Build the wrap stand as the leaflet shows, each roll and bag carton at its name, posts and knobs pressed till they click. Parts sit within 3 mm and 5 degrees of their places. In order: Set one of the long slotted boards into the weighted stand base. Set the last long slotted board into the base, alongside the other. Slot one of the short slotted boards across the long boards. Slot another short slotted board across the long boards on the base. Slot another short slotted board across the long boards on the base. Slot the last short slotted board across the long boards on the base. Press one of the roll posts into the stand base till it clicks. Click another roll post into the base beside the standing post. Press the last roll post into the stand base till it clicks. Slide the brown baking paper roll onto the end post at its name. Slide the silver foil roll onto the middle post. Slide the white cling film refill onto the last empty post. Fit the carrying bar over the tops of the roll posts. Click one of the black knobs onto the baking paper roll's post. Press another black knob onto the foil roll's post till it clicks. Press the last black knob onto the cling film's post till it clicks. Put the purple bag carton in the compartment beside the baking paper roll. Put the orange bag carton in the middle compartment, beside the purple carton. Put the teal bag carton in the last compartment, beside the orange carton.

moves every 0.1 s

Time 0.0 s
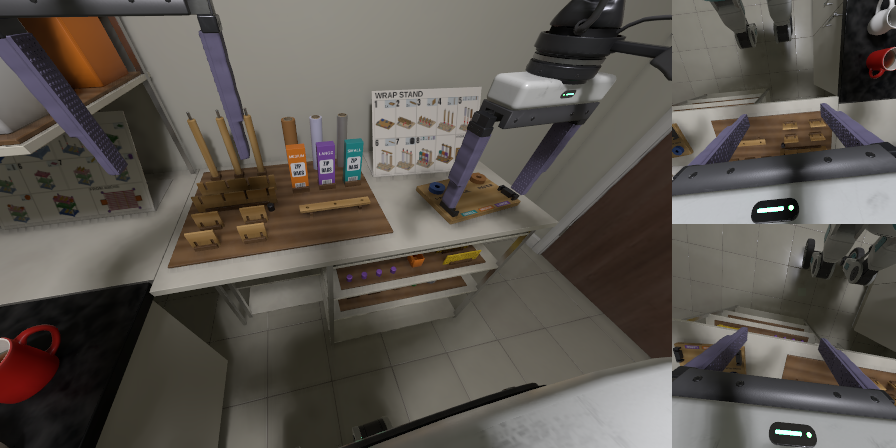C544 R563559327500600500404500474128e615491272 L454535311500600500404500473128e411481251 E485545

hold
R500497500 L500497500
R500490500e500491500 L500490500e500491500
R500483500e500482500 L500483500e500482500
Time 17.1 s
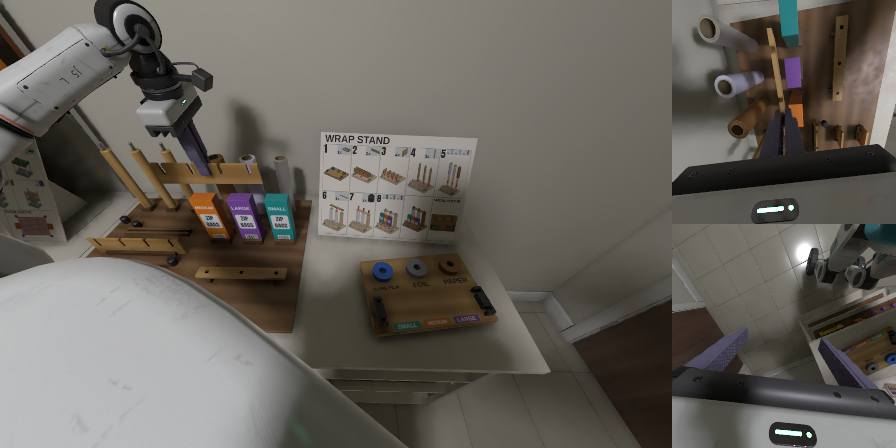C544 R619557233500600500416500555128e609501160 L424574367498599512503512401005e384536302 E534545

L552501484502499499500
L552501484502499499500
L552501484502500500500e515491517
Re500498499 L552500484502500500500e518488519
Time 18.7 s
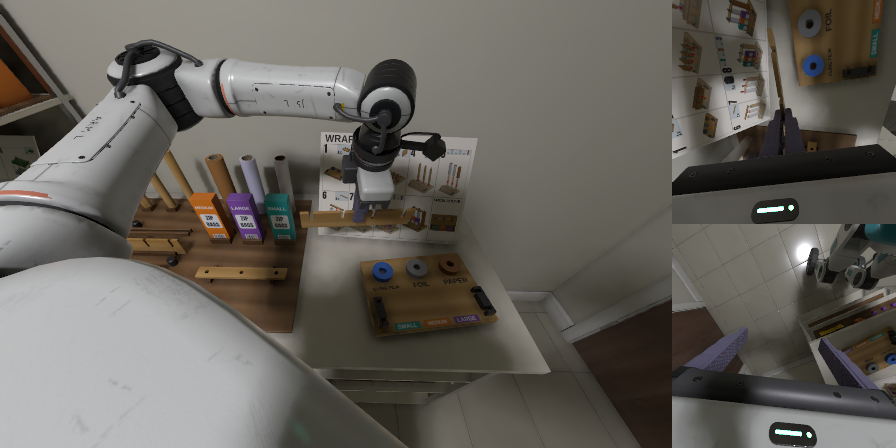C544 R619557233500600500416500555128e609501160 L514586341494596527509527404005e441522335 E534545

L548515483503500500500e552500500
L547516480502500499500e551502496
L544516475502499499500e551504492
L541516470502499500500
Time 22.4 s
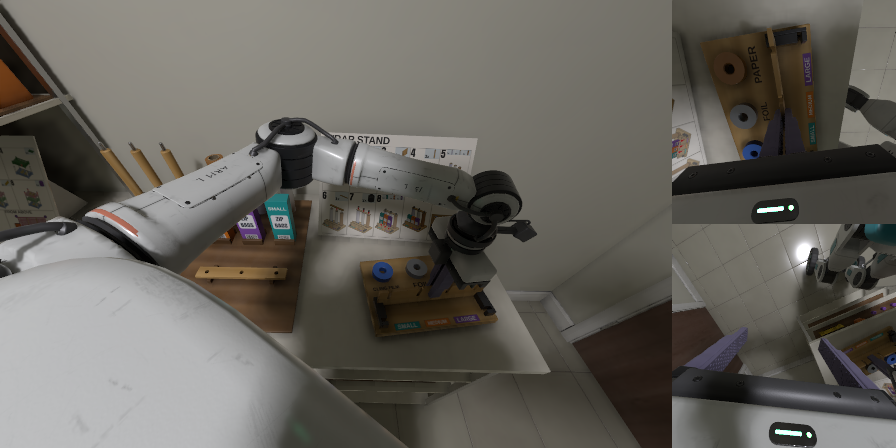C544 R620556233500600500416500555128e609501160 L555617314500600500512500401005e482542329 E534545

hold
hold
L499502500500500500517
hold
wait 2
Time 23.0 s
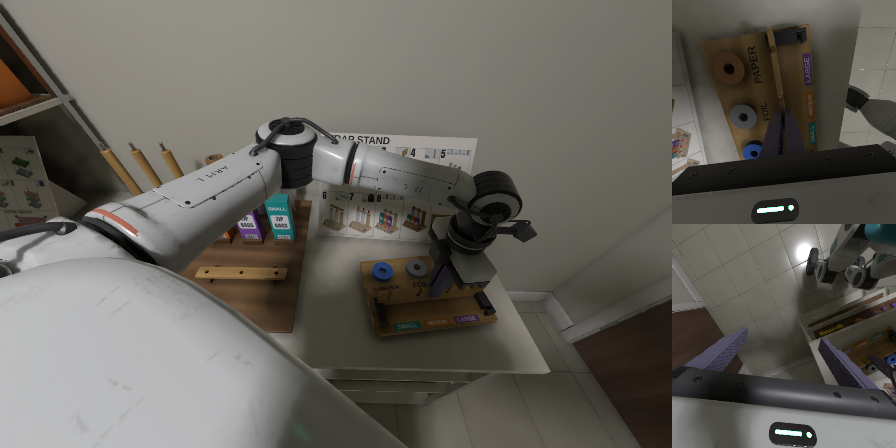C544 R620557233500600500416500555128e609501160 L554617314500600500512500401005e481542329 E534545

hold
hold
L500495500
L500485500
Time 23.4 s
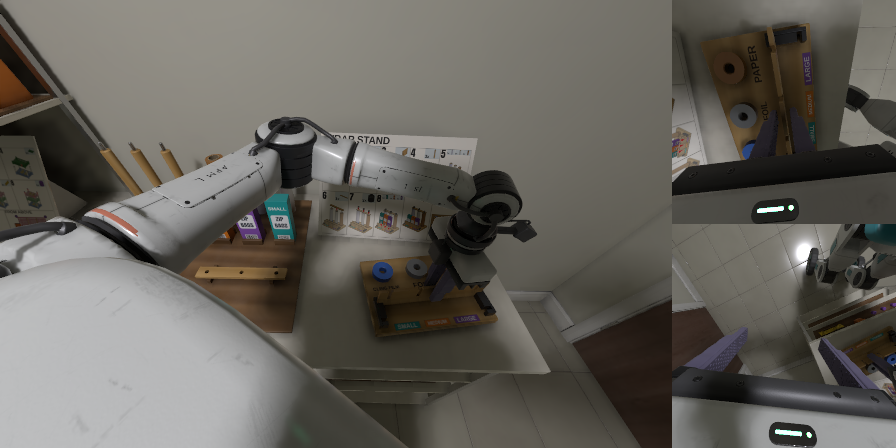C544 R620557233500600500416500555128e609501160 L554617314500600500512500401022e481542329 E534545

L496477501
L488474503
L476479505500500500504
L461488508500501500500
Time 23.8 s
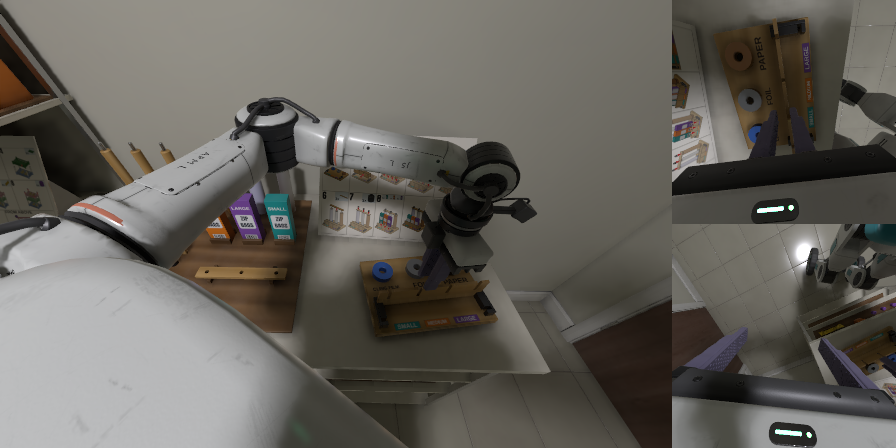C544 R620557233500600500416500555128e609501160 L546607315500600500512500401022e475536331 E534545

L451495510
L448497510500501501500
L447498510500501501500
L447499510499501501500
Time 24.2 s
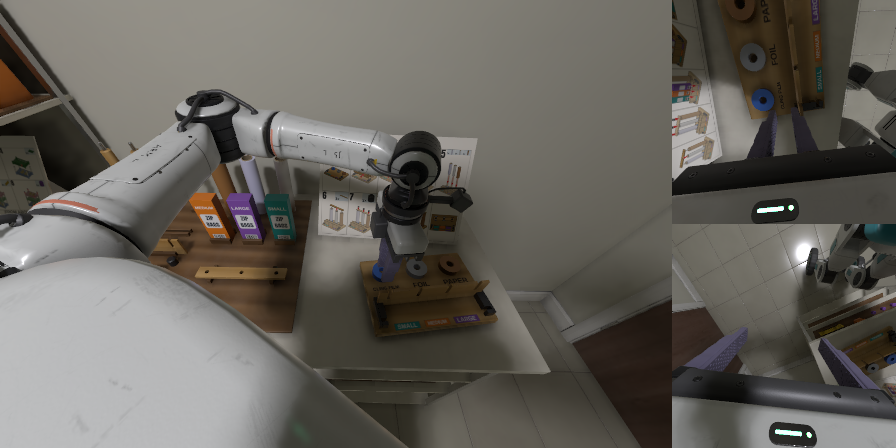C544 R620557233500600500416500555128e609501160 L524605319500600501511501401026e453536336 E534545

L447499510499501501500e446498500
L446500510500501501500e445498496
Re500501500 L447501510500501501500e445499491
L447502510e445501487
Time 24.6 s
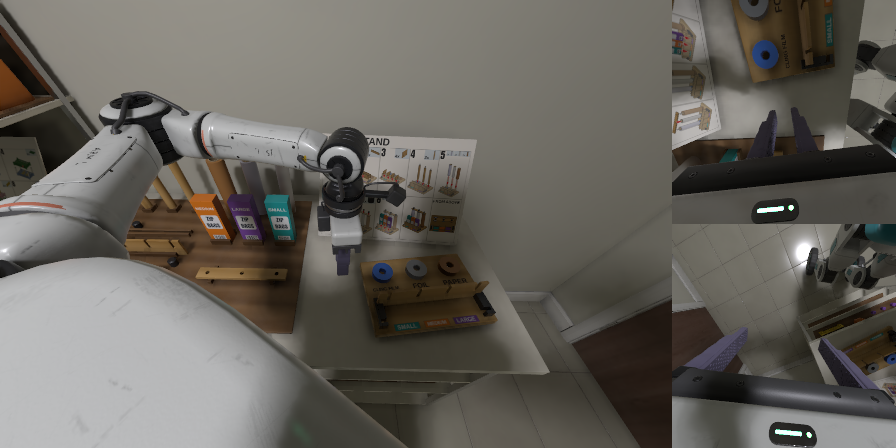C544 R620557233500600500416500555128e609501160 L500606323500600500509500400026e429535334 E534545

L447502511500501501500e446502481
L447501511500502501500
L447502510
L448501510
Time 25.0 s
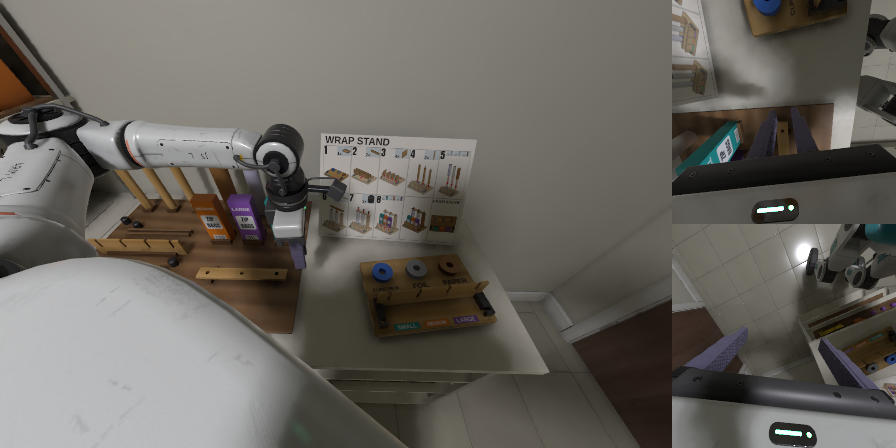C544 R620558233500600500416500555128e609502160 L477607328500600500507500400026e404537323 E534545

L447501510500501501500
L447501510
L447501510500501500500
L447502510e467504457
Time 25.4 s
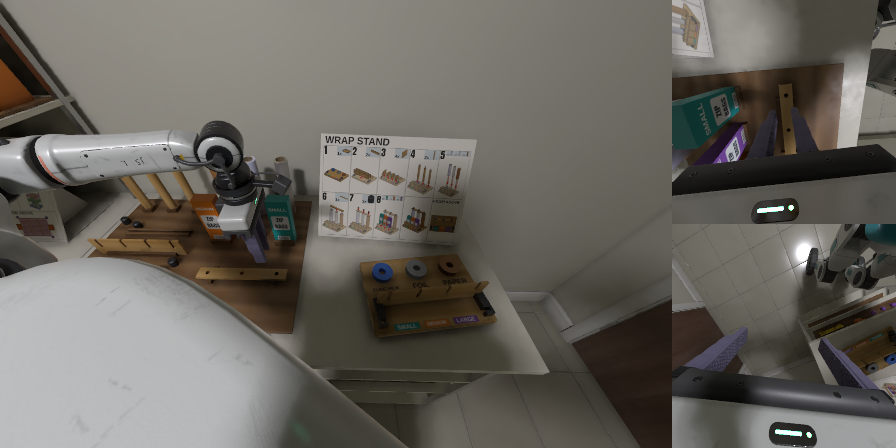C544 R620557233500600500416500555128e609501160 L453607332501600500506500400026e385537305 E534545

L447502510500501501500e473505459
Re500501500 L448501511e479505461
L448500511500501501500
L448501510
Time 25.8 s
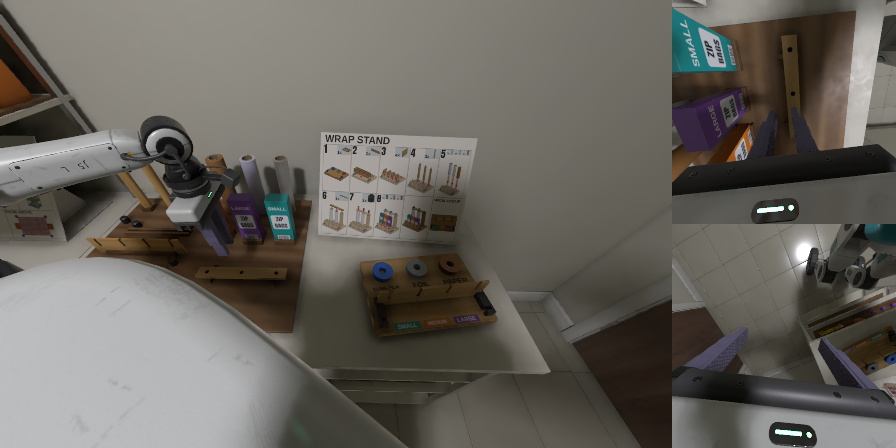C544 R620556233500600500416500555128e609501160 L433607335500600500505500400026e375538287 E534545

L447502510500502501500
L447502511e492501473
L447501511e494503477
L447501510500501500500e496501482
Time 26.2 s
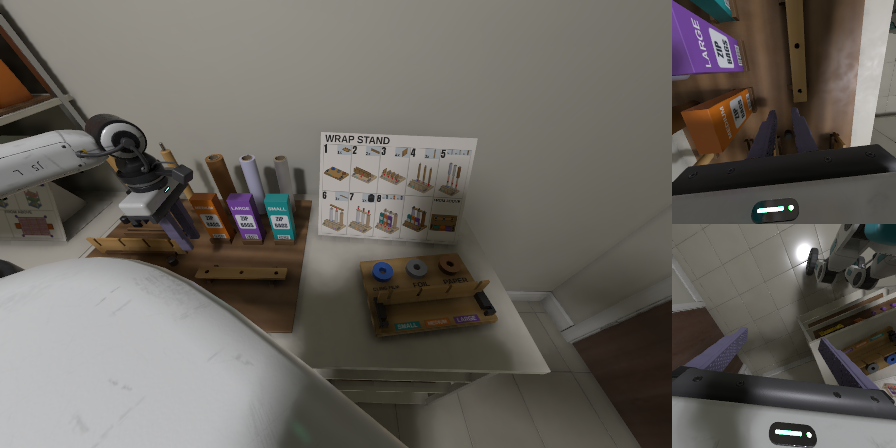C544 R620557233500600500416500555128e609501160 L407608340500600500503500400026e372539275 E534545

L447501510e497500485
L448501510500501501500e498500490
L448502511e499500494
L447503511501501501500e500501500
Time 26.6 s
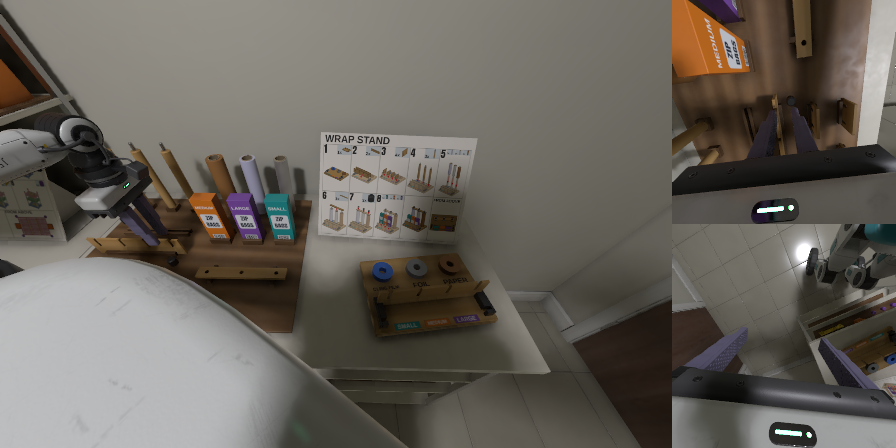C544 R620557233500600500416500555128e609501160 L383608344501600500501500400026e371539270 E534545

L448504510501502501500e500500501
L451505510e501499505
L460504509500501501500e502501509
L472503506
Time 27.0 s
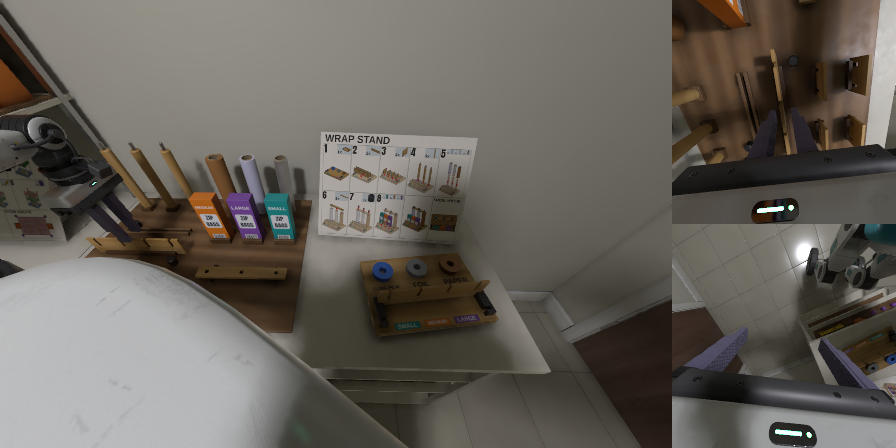C544 R620556233500600500416500555128e609501160 L364610348501600500499500400026e371539273 E534545

L484502504
L493501502
hold
hold
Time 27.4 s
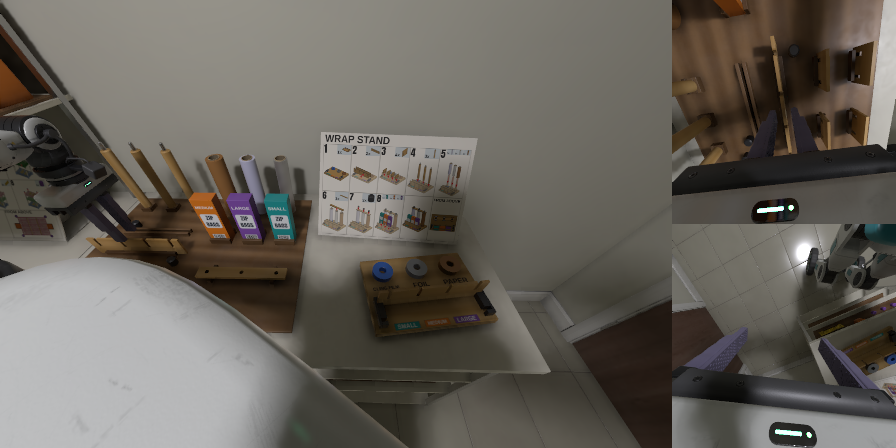C544 R620556233500600500416500555128e609501160 L361611348500600500499500400026e372539274 E534545

hold
L501507500
L501513500
L501517500
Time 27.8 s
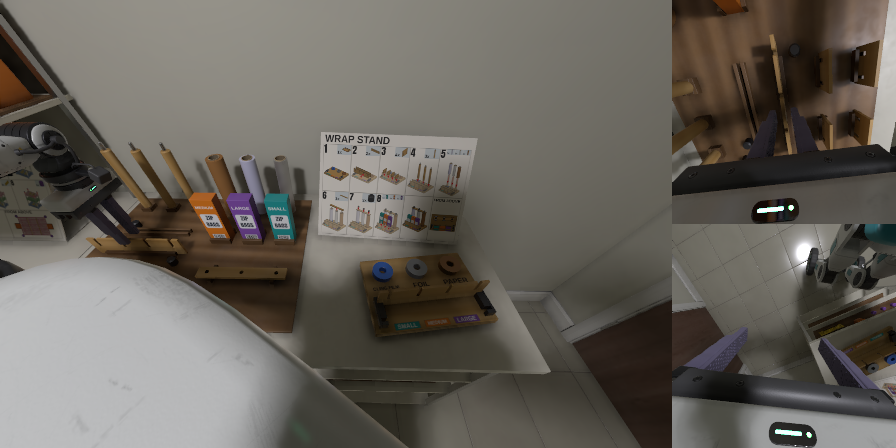C544 R620556233500600500416500555128e609501160 L361613348500600500499500400026e372539274 E534545

L501518500
L501516501
L500512501501500500474
L500507500
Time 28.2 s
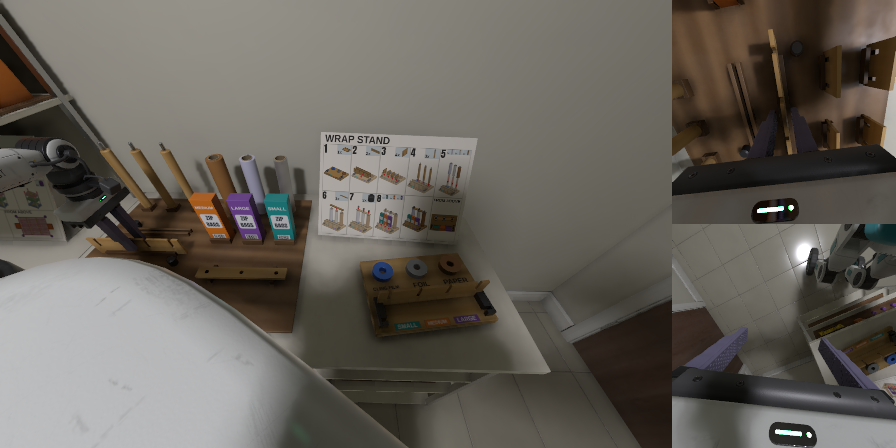C544 R620556233500600500416500555128e609501160 L361621349500600500499500400026e372539275 E534545

L500503499500500500500
L500501500
hold
hold
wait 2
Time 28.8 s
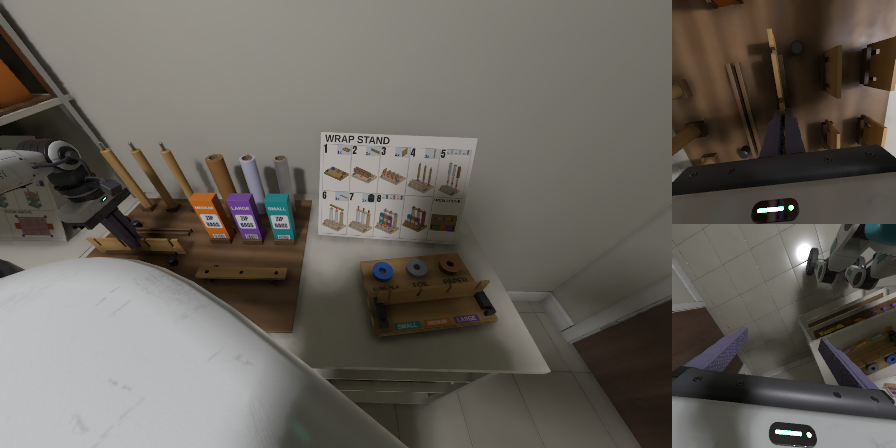C544 R620556233500600500416500555128e609501160 L361621348500600500499500400005e372539275 E534545

L500491500
L500480500e499501496
L502471500e499500495
L506465501e499497496
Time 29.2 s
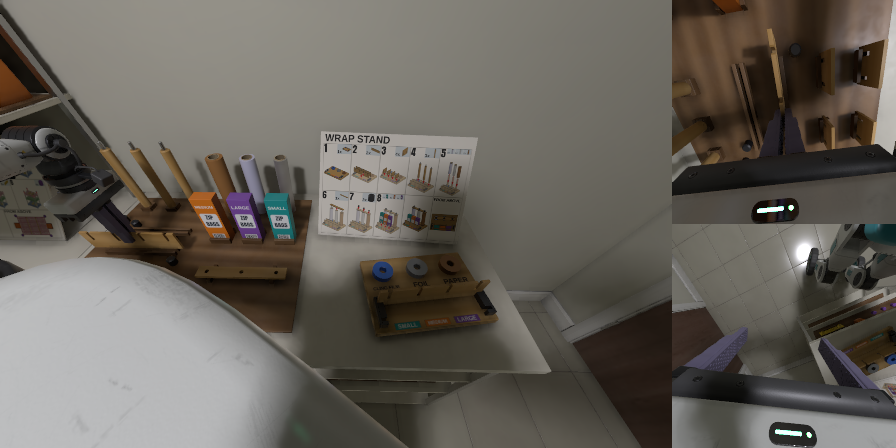C544 R620556233500600500416500555128e609501160 L361615348500600500499500400005e372539274 E534545

L515460502501500500500e499495498
L524458502e500497499
L529456503501499500500e500496503
L532456503501499500500e500496506
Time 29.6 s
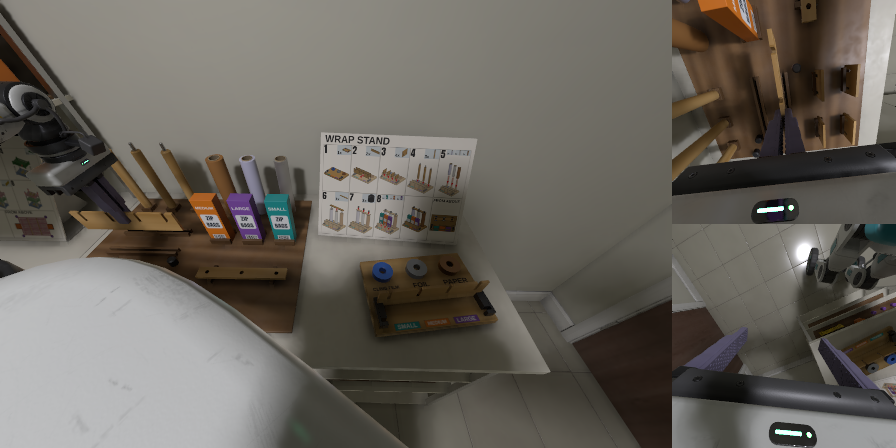C544 R620557233500600500416500555128e609501160 L371595350499600502500502400005e372538274 E534545

Re500501499 L534457502501499500500e502489507
L537460501502500500500e502482506
L544470498502500500500e502481504
L549481494502499499500e502482502
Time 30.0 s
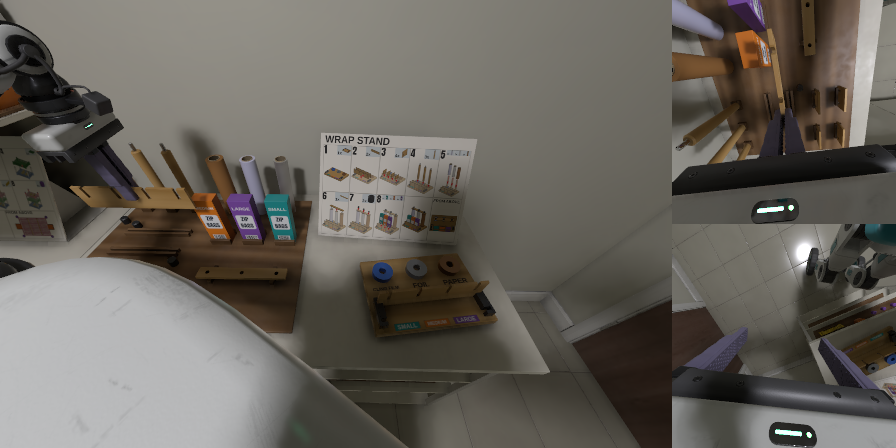C544 R620557233500600500416500555128e609501160 L388578350498600505501505400005e372531276 E534545

L552494490502499499500e501487499
L553503487503499499500
L554507486503499499500
L554507486502499499500
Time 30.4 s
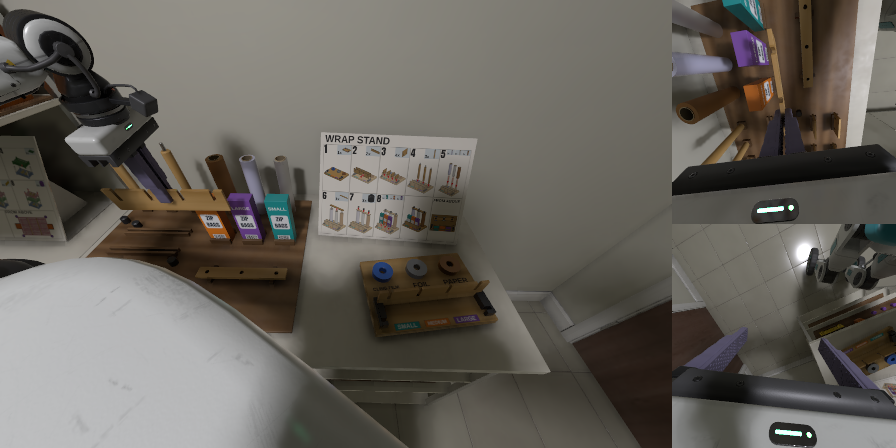C544 R620557233500600500416500555128e609501160 L411578345498600510502510401005e373528277 E534545

L554507487502499499500
L554508487503499499500
L554508487503499500500
L553507486502499500500
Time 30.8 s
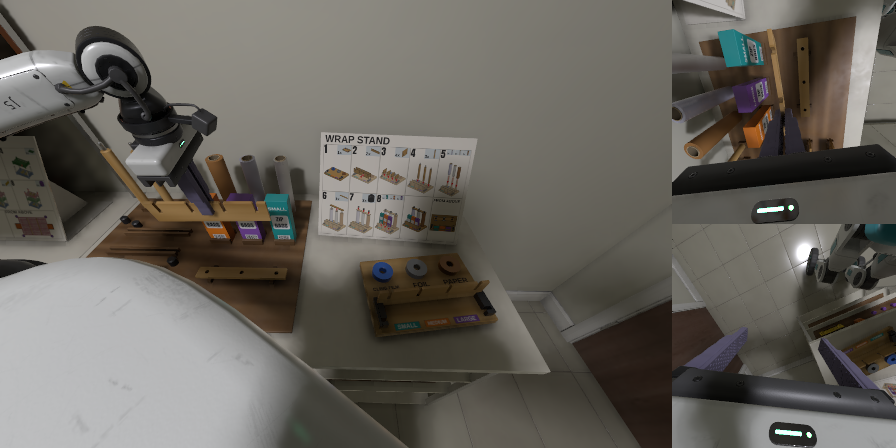C544 R620557233500600500416500555128e609501160 L431581340497599513504514401005e376529288 E534545

L553507487502499499500
L553507487502499499500
L554507486502499500500
Re500500501 L554507486503499500500e545518551
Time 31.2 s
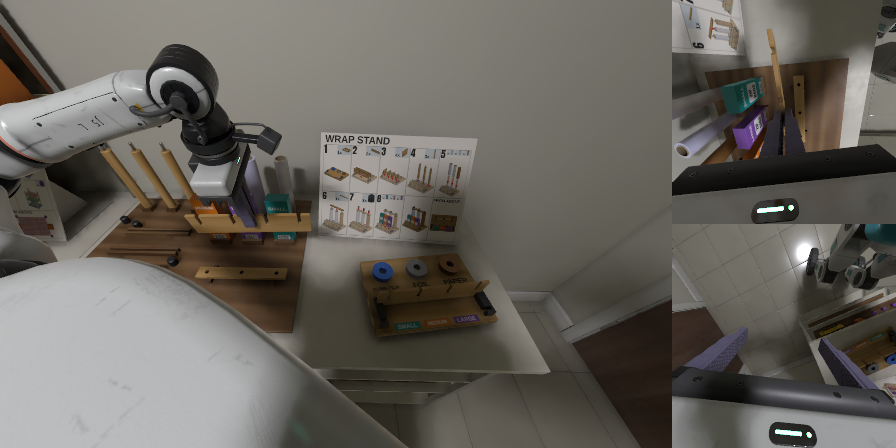C544 R620557233500600500416500555128e609501160 L458584334497598517505517402005e389537309 E534545

L553507487503499500500e550513546
L553506487503499500500e556510542
L554507486502499499500e558502535
L554507486502499499500e558490528
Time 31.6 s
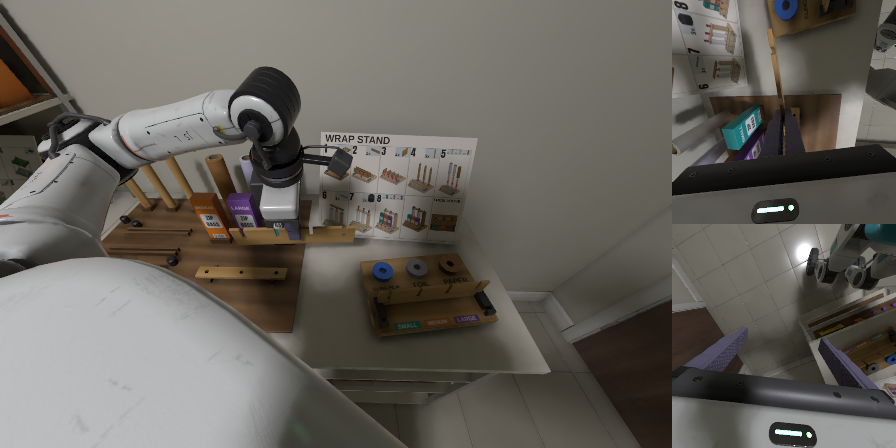C544 R620556233500600500416500555128e609501160 L482587328496598521507522403005e413541328 E534545

Re500499500 L554507486503499500500e559480522
L553507485e560474515
L553507485502500500500e561472508
L553507486503499499500e560473502
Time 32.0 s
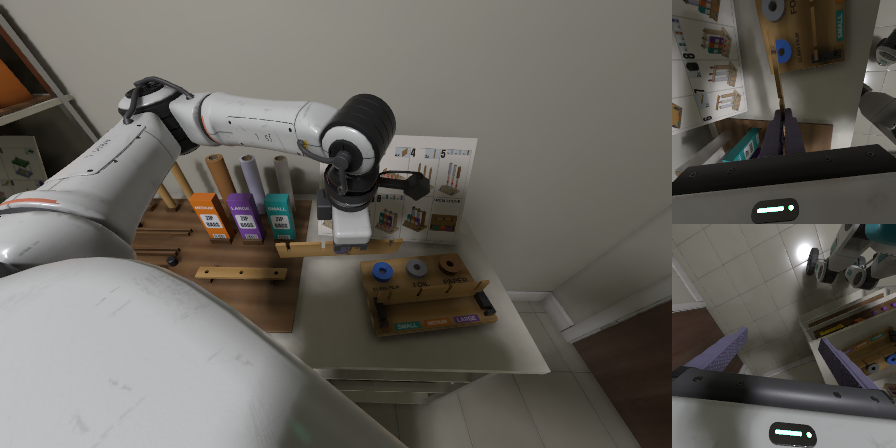C544 R620556233500600500416500555128e609501160 L505590322494597525508526404005e441530336 E534545

L554506486503499499500e561483497
L554506485502500499500e559494493
L553507483502500499500
L551508480502499499500
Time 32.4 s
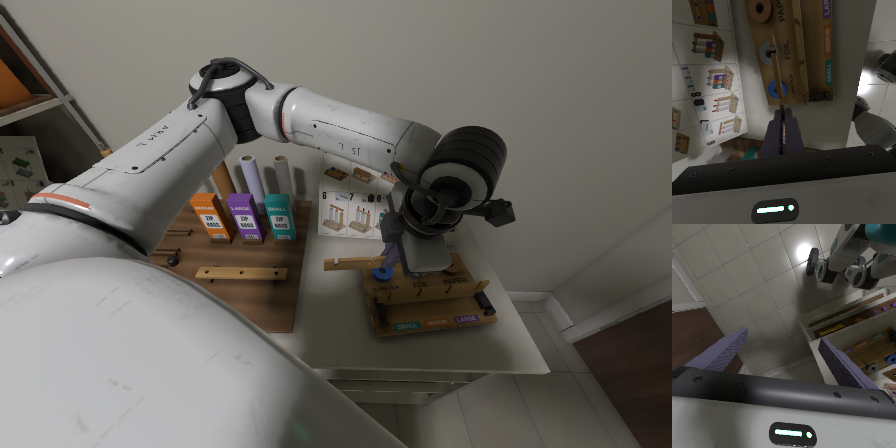C544 R620557233500600500416500555128e609501160 L528593316493595530509530405005e467526333 E534545

L549509476502499499500
L547511473502500499500
L543516473502500500500
L537520476
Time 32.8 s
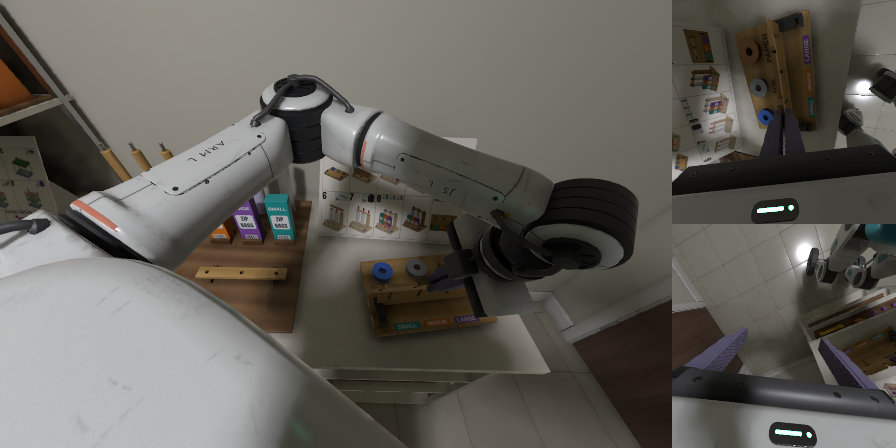C544 R620557233500600500416500555128e609501160 L549599306492594533510534407005e491529323 E534545

L525522484500500499500
L513523492
L505522496
L501519498
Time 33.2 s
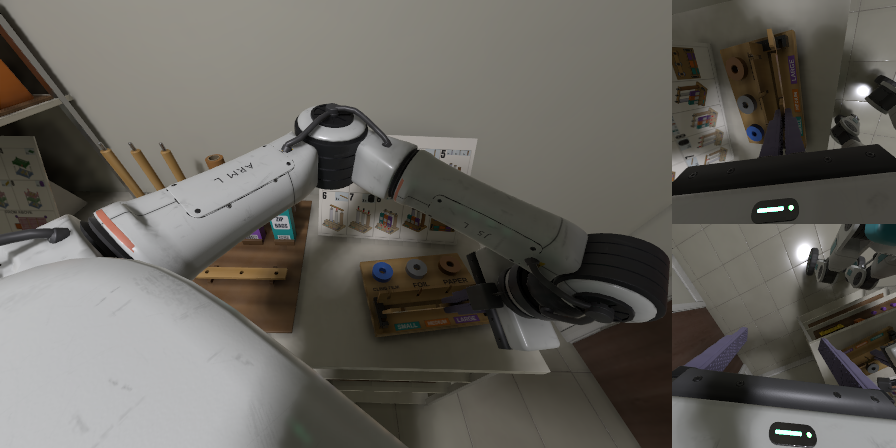C544 R620557233500600500416500555128e609501160 L556608301493594534511534407005e498534318 E534545

L500510500
L500503500
hold
hold
L500502500501500500500
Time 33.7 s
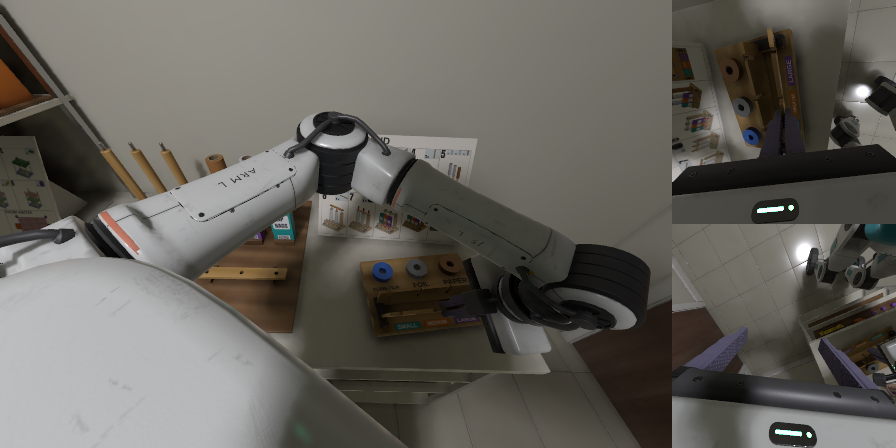C544 R620557233500600500416500555128e609501160 L556611301493594533511534407005e498536318 E534545

L499505500
L499505499
L500504499
L501503499500501501500
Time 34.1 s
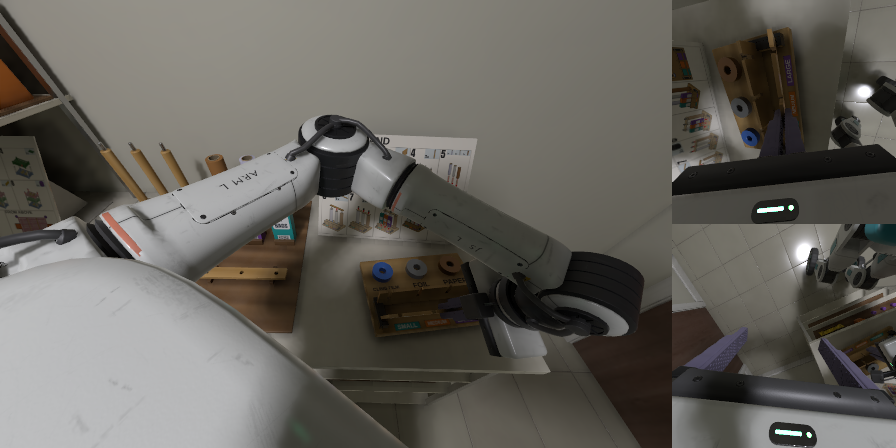C544 R620557233500600500416500555128e609501160 L556613301493594534511535407005e498537318 E534545

L502502499500502501500
L503502499
L503501499
L502502499499500499500
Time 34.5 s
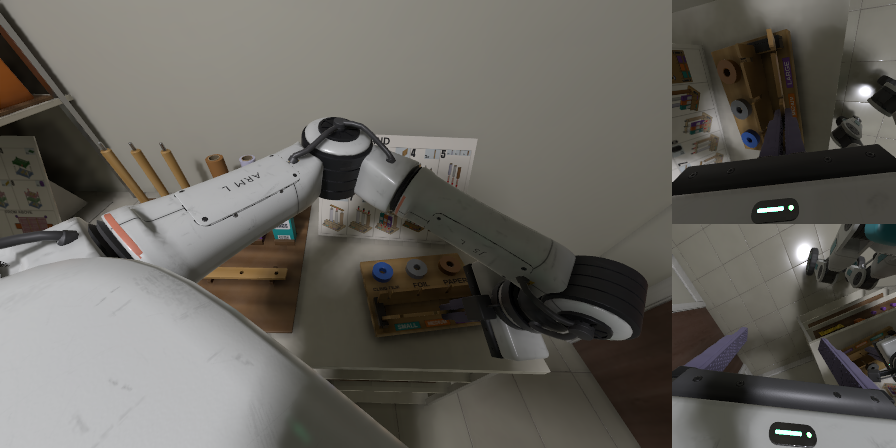C544 R620557233500600500416500555128e609501160 L557614301493593535510535407005e500537317 E534545

L501503499499500498500
L501503499499500498500
L501502499497499498500
L500502500492499498500
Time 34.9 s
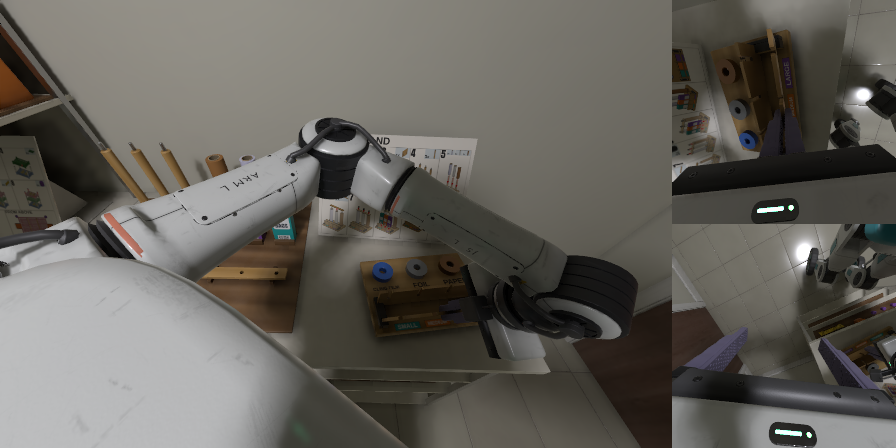C544 R620557233500600500416500555128e609501160 L557614301495594533512534407005e498538318 E534545

L500503502487500498500
L499504504483500498500
L499506504482500498500
L499507504485500498500
